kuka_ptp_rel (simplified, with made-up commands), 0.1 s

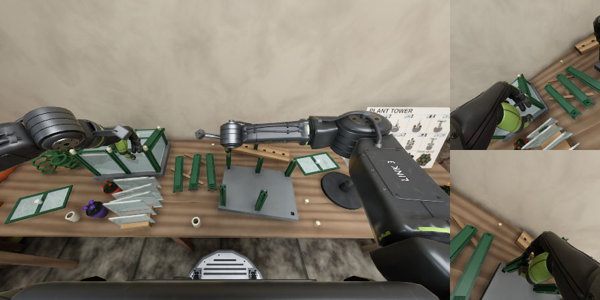R joints 86 18 -102 97 47 -79 97, 522 -16 154, 0 1 -100, 99 -15 0, 6, tips 15 32 124, 15 60 125, 6 45 62, -10 43 56, -22 42 51. L joints 102 80 -98 131 64 -69 56, 421 303 264, 0 0 -100, -100 0 0, 12, tips 15 -33 124, 24 -61 125, 6 -60 125, -10 -40 66, -21 -39 59. Torso joints 440. Base. Head 0 49. Camera 101 2 646, 66 0 -75, 0 -100 0

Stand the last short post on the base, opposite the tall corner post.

R: PTP_REL {A1 -0.45, A2 -0.15, A3 -0.25, A4 -0.16, A5 -0.61, A6 -0.03, A7 0.42}
R: GRIP(0.0)
L: GRIP(12.0)
